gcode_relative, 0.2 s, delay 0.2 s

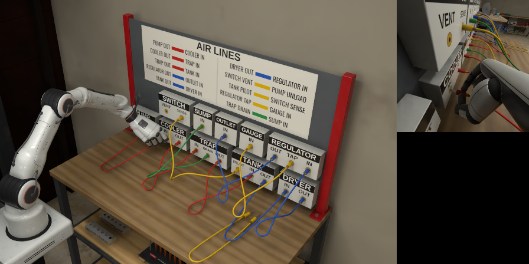R 815 -11 61, 48 -3 -88, -7 -100 0, 0, tips 26 50 154, 26 79 157, 9 64 89, -15 61 79, -31 59 72. Base. Camera -508 -1279 1251, 67 52 -53, 62 -79 0

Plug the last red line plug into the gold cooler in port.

G91 G1 X0.0 Y0.0 Z0.0 A0.0 B0.0 C0.0 S0.0
M100 (thumb) 0.7 4.4 -2.3
M100 (index) 0.2 -3.3 -2.6
